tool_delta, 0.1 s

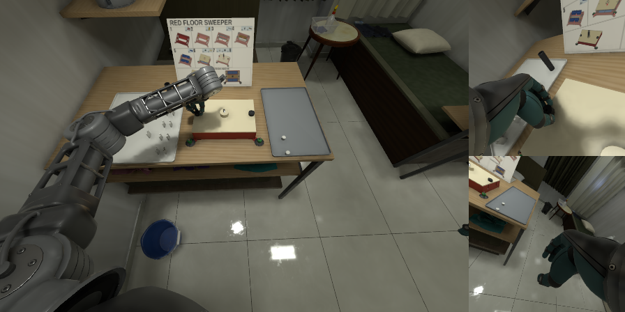R 499 367 -10, 0 100 0, 20 0 98, 36, tips 15 21 124, 24 72 126, 6 72 125, -10 41 66. L -167 524 517, 0 100 0, 87 0 -50, 19, tips 15 -29 124, 24 -61 125, 6 -65 125, -10 -43 56. Base. Head 29 61. Camera 1444, 0 88 48, 100 0 0

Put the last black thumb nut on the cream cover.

R500500500500500500501t500499500i500500500m500501500r500500500 L499501500500500557485t502482495i498506498m500511495r500500500 B500500500
